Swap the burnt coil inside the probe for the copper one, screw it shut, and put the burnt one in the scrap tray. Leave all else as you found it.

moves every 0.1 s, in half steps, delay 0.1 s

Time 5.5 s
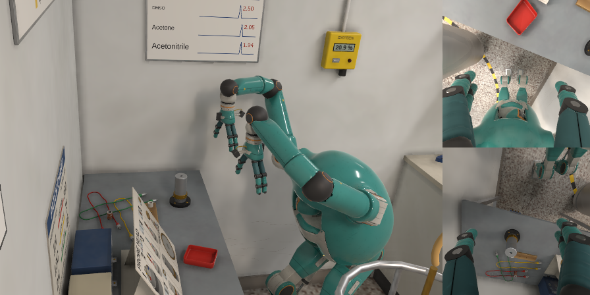C525 R515699685500600499550499413126t500425646i512574647m488574647e566655738 L536694593500600500449500586126t500575645i512426647m488426647e583669545

hold
B505500500
B517500500
B532500500
B545499500
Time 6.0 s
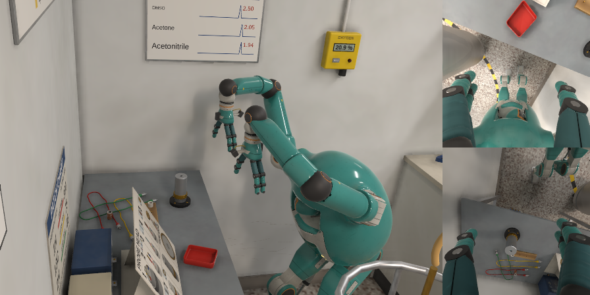C525 R512698683499600499550499413126t500425646i512574647m488574647e563655736 L534693591500600499449500586126t500575645i512426647m488426647e580669544

B553499500
B555499500
B551500500
B541500500
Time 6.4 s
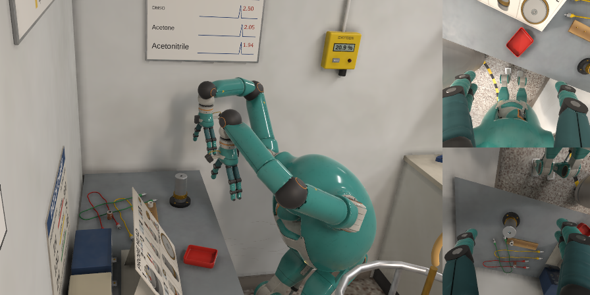C525 R490699671500600499550499413126t500425646i512574647m488574647e544655726 L512694579500600500449500586126t500575645i512426647m488426647e561669533

B526500500
B510500500
hold
hold
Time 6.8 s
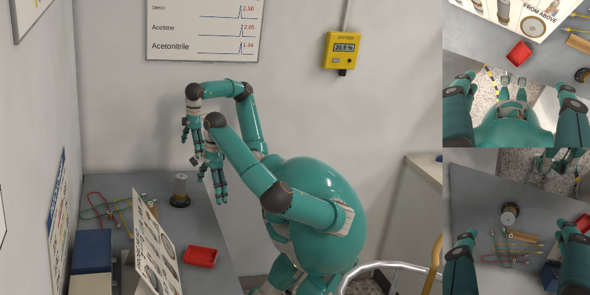C525 R482699666500600499550499413126t500425646i512574647m488574647e533655719 L503694574501600500449500586126t500575645i512426647m488426647e550669527

hold
hold
hold
hold
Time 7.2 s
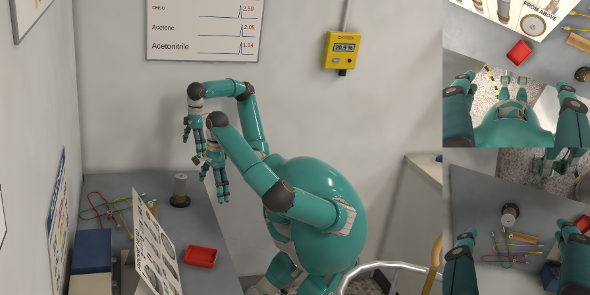C525 R483699666500600499550499413126t500425646i512574647m488574647e534655720 L504694574500600500449500586126t500575645i512426647m488426647e551669527

hold
R494500476484488500500e468532522 L501506496500544500500t500492500i500509500m500509500e515484495
R489500448466476500500e428570541 L504514493500590500500t500488500i500512500m500512500e532468488
R489494424450466499500e412586541 L505522488502606501500t500489500i500511500m500511500e531476479
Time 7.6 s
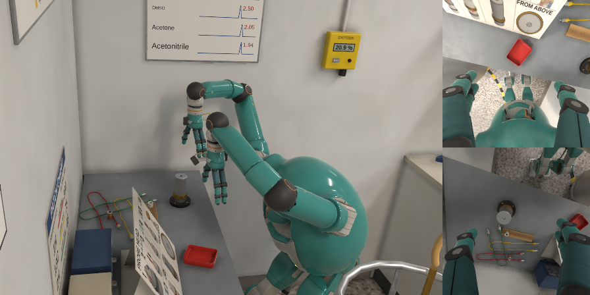C525 R482699662500600491555492417126t500425646i512574647m488574647e531657721 L505695574500600500470500595123t500571646i512431647m488431647e552668526

R492484408441458502500e420582526 L509530484502608501500t500491500i500511500m500511500e524496473
R500470399435456502500 L512542474500608503500t500493500i500511500m500511500e519514463
R507458400433456501500 L515548471500608503500t500494500i500511500m500511500e514530456
R514444404433458501500 L516552469499606502500t500494500i500511500m500511500e515530458
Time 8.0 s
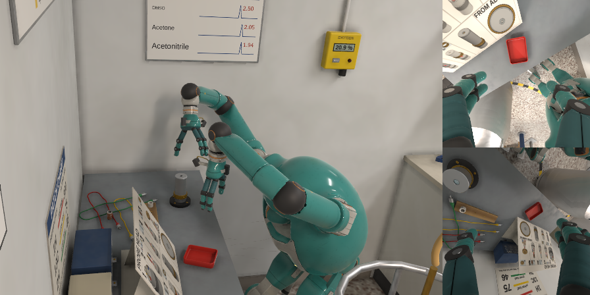C525 R481694641509586450577462449126t500425646i512574647m488574647e514675727 L507702569499600500549500587096t500559646i512445647m488445647e557666521

R520434409435458499500 L515554468499606502500t500494500i500509500m500509500e518532458
R529422417435458499500 L516552469500608500500t500493500i500504500m500504500e512544458
R534414427433460498500 L515550471500608500500t500492500i500503500m500503500e510548461
R539410439434462496500 L512544474499606502500t500501500e506546468
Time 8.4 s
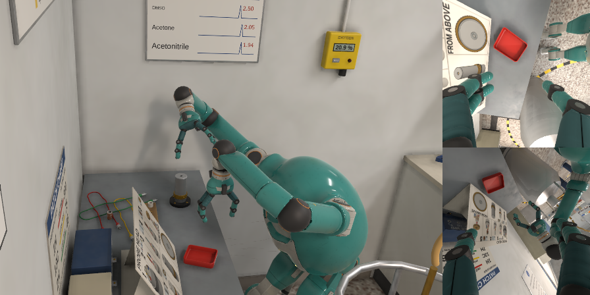C525 R487678621530553421586449498126t500425646i512574647m488574647e498689723 L510714563499600501597501524080t500551646i512454647m488454647e561674511

R544404449436464495500 L511536478499606502500t500493500i500509499m500509499e507540474
R547398461437464493500 L509526484499606502500t500497500i500501500m500501500e504534480
R546396471438464489500 L504516490499600502500t500495499e502528486
R548394481440464487500 L501508496499564502500
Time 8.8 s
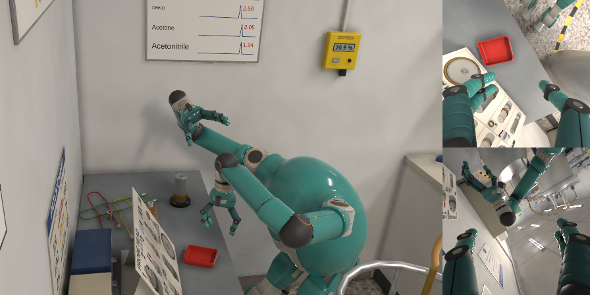C525 R498655610555512417578456545126t500425646i512574647m488574647e483702710 L513721559498600502585502448071t500546646i512459647m488459647e562683505

R549396489441464486500
R548392499440462480500
R547392506443462477500
R545392512446460474500
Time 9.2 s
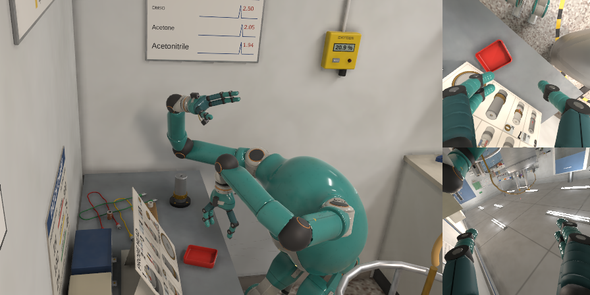C525 R509631609574471440555476580126t500425646i512574647m488574647e472711687 L513722558498600501574502433072t500545645i512456647m488456647e562685505

R544392517447456470500
R542394515450454463500
R544394514456450459500
R543396505464446456500
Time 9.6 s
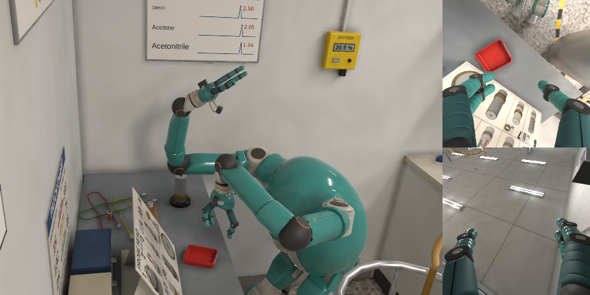C525 R519606613576437483523501597126t500425646i512574647m488574647e471713654 L513722558498600501574502433072t500545645i512456647m488456647e562685505

R545402497474444457500
R546422487484452463500
R540446481494462471500
R520472489499478483500
